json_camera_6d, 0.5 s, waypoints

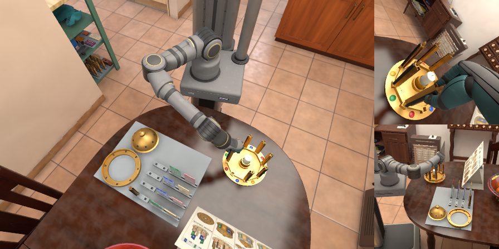R 181 107 823, 2 49 87, 99 8 -7, 3, tips 13 27 105, 13 48 106, 5 38 54. Base. Camera 918, -2 -49 -87
{"arm": {"position": [0.181, 0.107, 0.823], "rotation": [0.107, -0.868, 0.484, 0.994, 0.084, -0.069], "gripper": 0.003, "thumb": [0.013, 0.027, 0.105], "index": [0.013, 0.048, 0.106], "middle": [0.005, 0.038, 0.054]}, "base": [0.000, 0.000, 0.000]}

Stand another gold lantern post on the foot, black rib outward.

{"arm": {"position": [0.184, 0.109, 0.824], "rotation": [0.108, -0.868, 0.484, 0.994, 0.085, -0.069], "gripper": 0.000, "thumb": [0.014, 0.035, 0.102], "index": [0.014, 0.040, 0.104], "middle": [0.005, 0.038, 0.054]}, "base": [0.000, 0.000, 0.000]}
